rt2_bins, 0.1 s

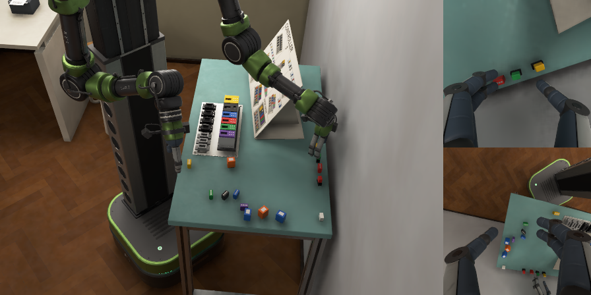R 392 -151 271, 0 0 -100, -91 43 0, 64, tips 0 -41 145, 12 40 146, -12 40 146. L 516 374 74, 0 0 -100, -34 94 0, 63, tips 0 41 145, 12 -39 146, -12 -40 146. Base. Camera 1193 -630 1303, -53 43 -73, 63 78 1

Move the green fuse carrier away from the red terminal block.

0 128 128 128 128 128 128 126 128 128 128 128 128 128 128 128 128 128 128 125 128 128 127 130 128 126 128 128 129 128 128 129 128 128 128 128
